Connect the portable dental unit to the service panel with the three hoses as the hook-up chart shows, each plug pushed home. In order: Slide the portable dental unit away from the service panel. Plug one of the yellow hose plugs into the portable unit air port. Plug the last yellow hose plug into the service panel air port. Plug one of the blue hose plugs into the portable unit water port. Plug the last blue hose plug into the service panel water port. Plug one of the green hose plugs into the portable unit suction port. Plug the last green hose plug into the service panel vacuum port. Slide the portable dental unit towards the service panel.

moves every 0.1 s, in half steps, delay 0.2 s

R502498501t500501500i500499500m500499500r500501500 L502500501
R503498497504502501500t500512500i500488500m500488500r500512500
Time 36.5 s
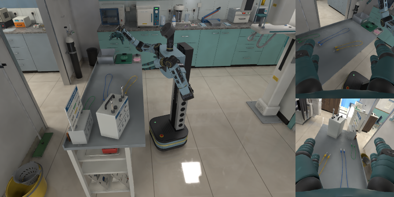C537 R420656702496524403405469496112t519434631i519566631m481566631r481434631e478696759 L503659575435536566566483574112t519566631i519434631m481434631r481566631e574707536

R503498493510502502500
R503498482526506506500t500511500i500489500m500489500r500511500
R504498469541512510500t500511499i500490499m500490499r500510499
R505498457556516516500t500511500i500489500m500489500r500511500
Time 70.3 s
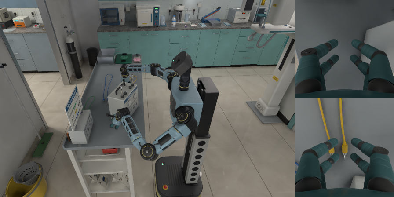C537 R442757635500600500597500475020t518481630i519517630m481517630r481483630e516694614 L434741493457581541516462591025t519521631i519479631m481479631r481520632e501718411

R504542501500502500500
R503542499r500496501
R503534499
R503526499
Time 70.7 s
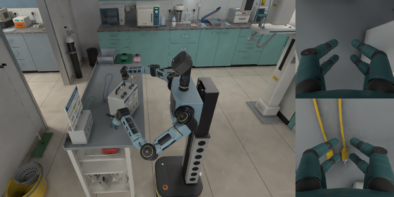C537 R442764635500600500597500474022t518481631i519519631m481519631r481482631e515696613 L434741493457581541516462591025t519521631i519479631m481479631r481520632e501718411

R503516497
hold
hold
Rm500501500
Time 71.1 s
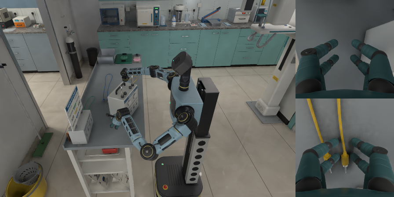C537 R442767635500600500596500474022t518481631i519519631m481519631r481481631e514697612 L435741493457581541516462591025t519521631i519479631m481479631r481520632e501718411

Rt500504500i500495500m500495500r500505500
hold
Rt500504500
Rt500504500i500495500m500495500r500505500
Rt500504500i500495500m500495500r500505500
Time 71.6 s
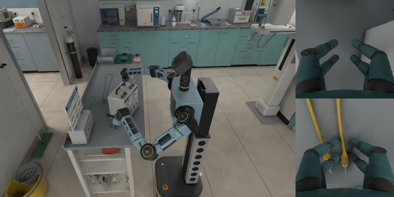C537 R443767635500600500596500474017t518483631i519516631m481516631r481483631e514697612 L435741493457581541516462591025t519521631i519479631m481479631r481520632e501718411

Rt500504500i500495500m500500499r500500499
Rt500504500i500495500m500500499r500499500
Rt500504500i500495500
Rt500504500i500495500
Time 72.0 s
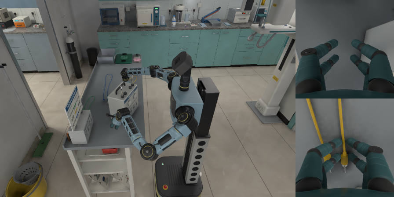C537 R443767635500600500596500474007t518488631i519511631m481515631r481484631e514697612 L435741493457581541516462591025t519521631i519479631m481479631r481520632e501718411

Rt500505500i500495500m500501500
Rt500506500i500494500
Rt500506499i500493499
Rt500508496i500488494m500490497r500511496
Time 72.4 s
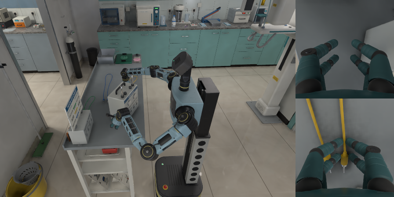C537 R443767635500600501596500474002t518490632i519509632m481516631r481483631e514697612 L435741493457581541516462591025t519521631i519479631m481479631r481520632e501718411

Rt500520489i500471482m500472487r500529486
Rt500530480i500458466m500460473r500541472
Rt500533477i500456462m500458468r500542468
R503504499
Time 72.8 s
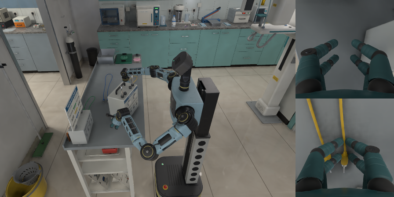C537 R442767635500600501596500474001t519491632i519508632m481514630r481487630e514697612 L435741493457581541516462591025t519521631i519479631m481479631r481520632e501718411

Rt500532478
Rm500459469
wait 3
Re500512496
Re500522494
Re499532491
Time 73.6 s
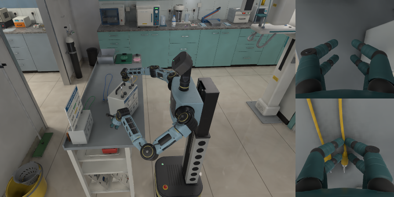C537 R442767635500600500596500474000t519492632i519507631m481513630r481488630e514698612 L435741493457581541516462591025t519521631i519479631m481479631r481520632e501718411

Re500536489
Re499538487
Re498538484
Re497540481
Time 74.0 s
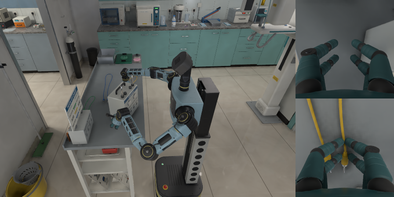C537 R442767635500600500597500474000t519492632i519507631m481513630r481488630e515701612 L435741493457581541516462591025t519521631i519479631m481479631r481520632e501718411

R503504499e494540478
Re494530483
hold
hold
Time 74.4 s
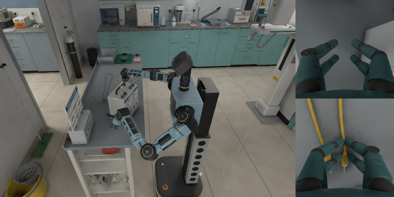C537 R442767635500600500597500474000t519492632i519507631m481513630r481488630e515707609 L435741493457581541516462591025t519521631i519479631m481479631r481520632e501718411

hold
hold
R503492499
R503478499502502501500
R502462494504512501500
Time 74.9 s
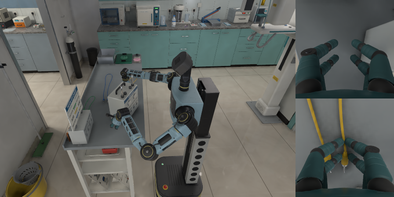C537 R442767635500600500597500474000t519492632i519507631m481513630r481488630e514709608 L435741493457581541516462591025t519521631i519479631m481479631r481520632e501718411

R501448487505526504500
R499448480505546509500
R497452475508564512500
R501460477506578517500
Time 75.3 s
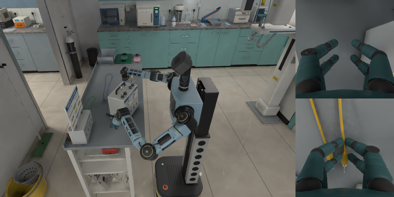C537 R442761634499600502594502466000t519492632i519507631m481513630r481488630e517708610 L434741493457581541516462591025t519521631i519479631m481479631r481520632e501718411

R504462478504582523500
R515462480500582528500e557500525
R524462477498580532500
R535464471496574531500
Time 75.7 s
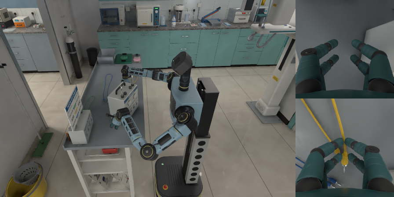C537 R441755631492599507575511434000t519492632i519507631m481513630r481488630e521708613 L434741493457581541516462591025t519521631i519479631m481479631r481520632e501718411

R545468464498566527500
R549472457500554522500e572456529
R551478454501542518500e563464521
R557480450503532514500e557498508
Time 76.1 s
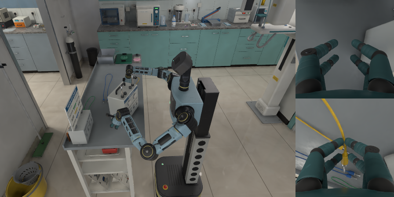C537 R447749627478596514533521408000t518492632i519507631m481513630r481488630e537702620 L435741493457581541516462591025t519521631i519479631m481479631r481520632e501718411

R561482451503528514500
R558484463504522512500
R546486476503518508500
R530492489
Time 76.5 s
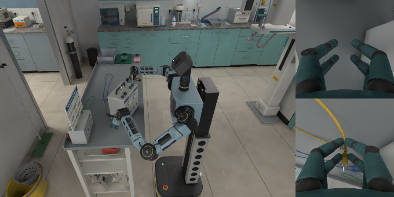C537 R454746620473594520515525404000t518492632i519507631m481513630r481488630e544703621 L434741493457581541516462591025t519521631i519479631m481479631r481520632e501718411

R516496493
hold
hold
hold
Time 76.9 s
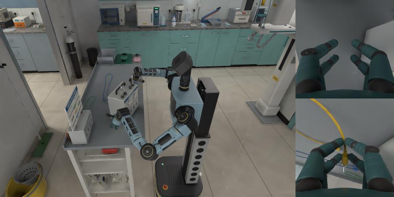C537 R460745617471593524506526404000t518492632i519507631m481513630r481488630e549708619 L434741493457581541516462591025t519521631i519479631m481479631r481520632e501718411

hold
R503490499e500490500 L503492497e499492502
R503478499e500478500 L503480499e499480502
R503462499e500462500 L503462499e499464502
R503448499e499450502 L503448499e497450501
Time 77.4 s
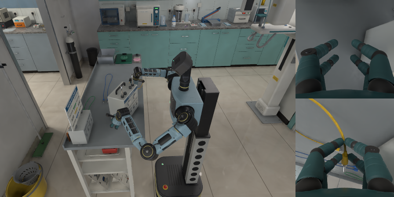C537 R460744617471593524506526404000t518492632i519507631m481513630r481488630e549707619 L434740493457581541516462591025t519521631i519479631m481479631r481520632e501717411

R503434499e497442503 L503434497e496442500
R503434499e497442501 L501436496e497442501
R503434497e497440501 L501436496e497442501
R503440497e499442502 L501442498e499444502
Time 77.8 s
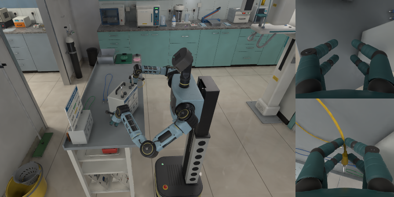C537 R460737617471593524506526404000t518492632i519507631m481513630r481488630e549701619 L435733493457581541516462591025t519521631i519479631m481479631r481520632e501711411

R503442497e499442502 L503442499e499446502
R503444499e499444502 L503446499e499446502
R503446499e500446500 L503446499e499448502
R503448499e500446500 L503448497e499448502
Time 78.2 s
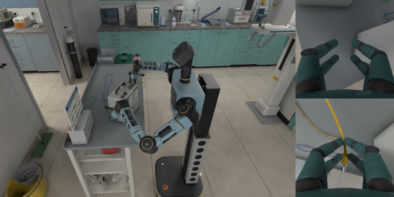C537 R460726617471593524506526404000t518492632i519507631m481513630r481488630e549690620 L434722493457581541516462591025t519521631i519479631m481479631r481520632e500699411

R503448497e500446500 L501448496e499448502
R503446497e499444502 L501446496e499446502
R501444496e497444501 L501446498e499446502
R501450498e500446500 L503452499e502448501
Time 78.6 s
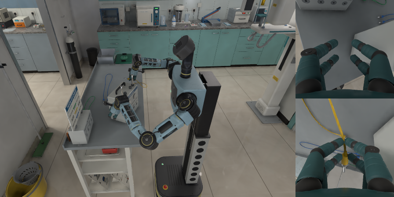C537 R460718617471593524506526404000t518492632i519507631m481513630r481488630e549683619 L435715493457581541516462591025t519521631i519479631m481479631r481520632e500693411

R503464499e501454498 L503464499e504458501
R503480499e504474500
Re502488501
hold
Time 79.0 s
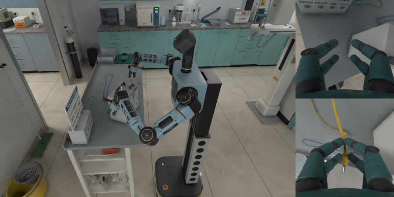C537 R460710617471593523506526404000t518492632i519507631m481513630r481488630e549673619 L434706493457581541516462591025t519521631i519479631m481479631r481520632e501683411

hold
hold
L503498497
R506500496
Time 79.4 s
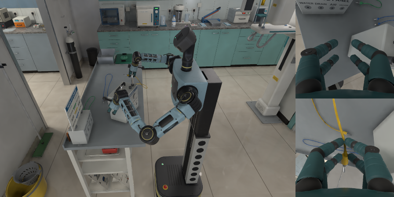C537 R460710617471593523506526404000t518492632i519507631m481513630r481488630e549673619 L434706493457581541516462591025t519521631i519479631m481479631r481520632e501683411

R512506492499502502500
R524520484499506504500
R542540470497510503500
R560558457496514505500
R575572446494518504500
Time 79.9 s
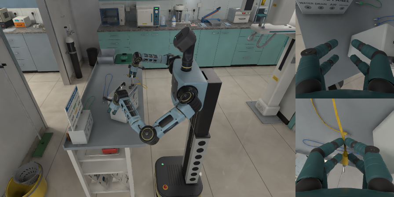C537 R461711616471593524505526404000t518492632i519507631m481513630r481488630e551675619 L434706493457581541516462591025t519521631i519479631m481479631r481520632e501683411

R584578441491520505500
R587582438488520502500
R586582437487522499500e575530457
R585582433485522494500
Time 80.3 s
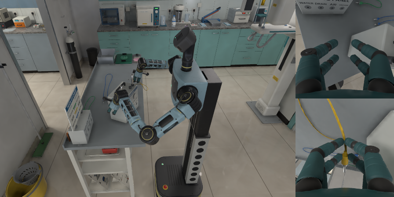C537 R472722609470593523496523403000t518492632i519507631m481513630r481488630e562684613 L434706493457581541516462591025t519521631i519479631m481479631r481520632e501683411

R582580430483522489500
R579576422483524484500
R571572414481524482500
R563564402480522479500
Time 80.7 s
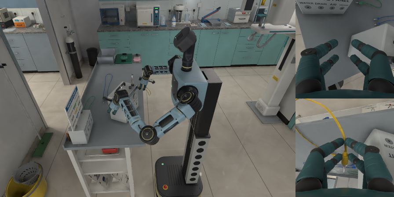C537 R487738597476595519482515403000t518492632i519507631m481513630r481488630e576690604 L434706493457581541516462591025t519521631i519479631m481479631r481520632e501683411

R552552392479520477500e484530481
R535534380482514475500e453528498
R517518373485510479500e428532501
R491504371487504484500e408538499
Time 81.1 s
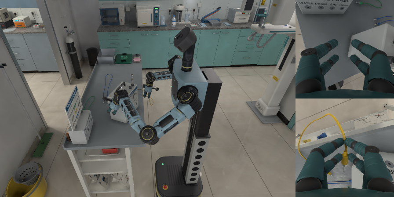C537 R498748581489599511471507405000t518492632i519507631m481513630r481488630e575695601 L434706493457581541516462591025t519521631i519479631m481479631r481520632e501683411

R472498377487502488500e400548481
R456502385488498493500e396546475
R451512403489496496500e407540469
R460520428e429530472
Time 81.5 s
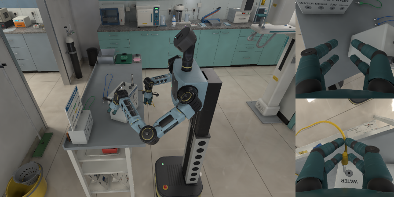C537 R497750560499600504468504405000t518492632i519507631m481513630r481488630e559702598 L434706493457581541516462591025t519521631i519479631m481479631r481520632e501683411

R473520455494498498500
R487512478
hold
hold
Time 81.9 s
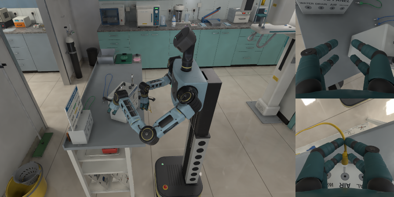C537 R491753549501600501470501405000t518492632i519507631m481513630r481488630e551705595 L434706493457581541516462591025t519521631i519479631m481479631r481520632e501683411

R501500498
hold
hold
R497500503501500503500
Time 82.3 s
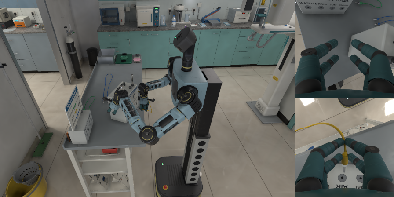C537 R490754548501600500470500405000t518492632i519507631m481513630r481488630e550706594 L434706493457581541516462591025t519521631i519479631m481479631r481520632e501683411

R490502509500500504500
R484504513502500505500
R480504513502500505500
R478502511
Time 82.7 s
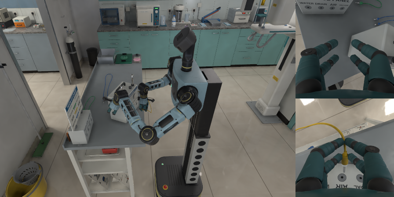C537 R489754548500600500470500405000t518492632i519507631m481513630r481488630e550706594 L434706493457581541516462591025t519521631i519479631m481479631r481520632e501683411

R481500510
R484500509
R486498507
R487498506
